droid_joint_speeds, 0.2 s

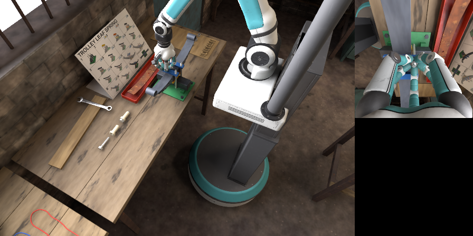R joints -5 23 125 0 32 58, 485 36 1017, 0 0 -100, 59 -81 0, 13, tips 0 -16 146, 14 -5 145, 9 10 145, -7 12 145, -14 -3 146. Torso joints 812. Base. Camera 33 795 1923, 24 -47 -85, -89 -45 0

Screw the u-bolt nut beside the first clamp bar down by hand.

[-0.01, 0.00, 0.00, -0.02, 0.01, 1.47, 1.00, 0.000, 0.000, 0.000, 0.000, 0.000, 0.000, 0.000, 0.000, 0.000, 0.000, 0.000, 0.000, 0.004, -0.005, 0.000, 0.000, 0.000, 0.000, 0.00]
